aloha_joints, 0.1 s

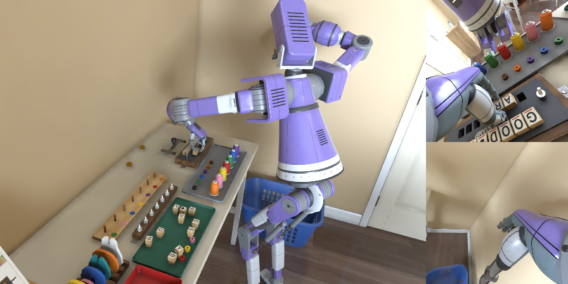R joints 23 114 18 111 102 -64 29, 452 -355 441, 0 0 -100, 100 0 0, 96, tips 15 -12 123, 21 106 124, 4 106 125, -13 107 122. L joints 90 46 -94 80 -67 83 63, 410 215 46, 0 0 -100, 81 58 0, 14, tips 15 -26 124, 15 -64 125, 7 -45 63, -10 -42 56. Torso joints 461. Base. Camera -760 1061 893, 68 -55 -48, -59 -80 8
[1.572, 0.807, -1.635, 1.390, -1.173, 1.444, 1.092, 0.15, 0.015, -0.026, 0.124, 0.015, -0.064, 0.125, 0.007, -0.045, 0.063, -0.010, -0.042, 0.056, 0.408, 1.998, 0.309, 1.929, 1.789, -1.119, 0.506, 1.00, 0.015, -0.012, 0.123, 0.021, 0.106, 0.124, 0.004, 0.106, 0.125, -0.013, 0.107, 0.122, 0.461, 0.000, 0.000, 0.000]

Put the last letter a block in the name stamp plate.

[1.598, 0.867, -1.619, 1.477, -1.157, 1.444, 1.163, 0.27, 0.015, -0.019, 0.124, 0.015, -0.074, 0.125, 0.007, -0.045, 0.069, -0.010, -0.040, 0.063, 0.409, 1.998, 0.309, 1.930, 1.789, -1.119, 0.507, 1.00, 0.015, -0.012, 0.123, 0.021, 0.106, 0.124, 0.004, 0.106, 0.125, -0.013, 0.107, 0.122, 0.461, 0.000, 0.000, 0.000]
